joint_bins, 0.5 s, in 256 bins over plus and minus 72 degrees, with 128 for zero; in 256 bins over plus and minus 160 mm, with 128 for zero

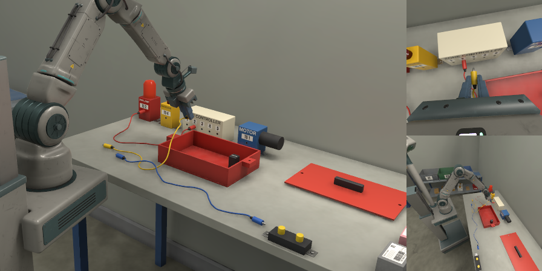R joints 9 32 -7 106 5 13 1, 642 -168 912, 46 -17 -87, -35 -94 0, 13. Torso joints 490. Base. Camera -874 -802 1470, 87 33 -36, 37 -93 5

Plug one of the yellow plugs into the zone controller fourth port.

145 142 141 119 127 123 115 0 128 128 128 128
